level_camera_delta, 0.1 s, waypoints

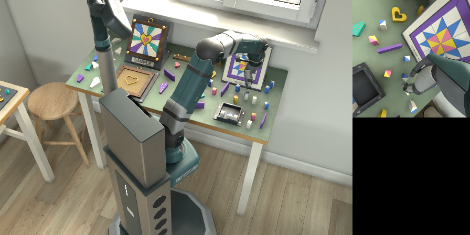R 324 1271 1287, -3 80 -60, 4 60 80, 5, tips 18 28 124, 18 57 108, 6 40 64. Base. Camera 2108, 0 75 66, 100 0 0

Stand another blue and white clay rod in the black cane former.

R500500500500498500504t500496500i500500500m500501501
